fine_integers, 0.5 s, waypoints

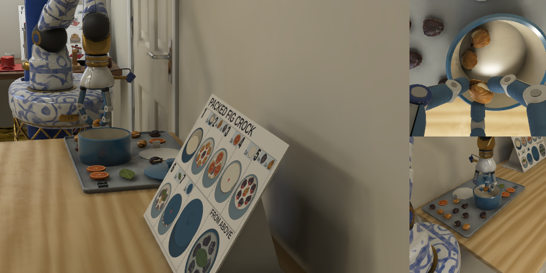R 517 92 911, -1 0 -100, 83 -56 -1, 26, tips 0 -20 147, 19 11 147, -18 11 147. Base. Camera 2337 -142 1341, -93 27 -25, 28 96 1
51698,9158,91121,-27716,-14687,175,2579,0,-1995,14657,1851,1112,14651,-1823,1071,14657,0,0,0

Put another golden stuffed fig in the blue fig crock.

54561,10371,88193,-25929,-17691,58,1097,0,-1526,14489,1282,745,14407,-1275,721,14403,-9,-12,0
